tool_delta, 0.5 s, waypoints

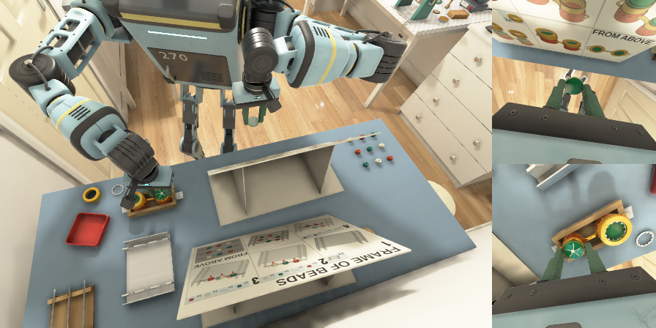R -230 636 262, 1 100 0, -100 1 -1, 41. L 40 504 438, 1 100 1, -97 1 -22, 34. Base. Camera 691, 3 87 50, 100 -4 0

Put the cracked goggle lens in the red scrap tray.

R500500501500500499515 L500500500500500500498 B500500500
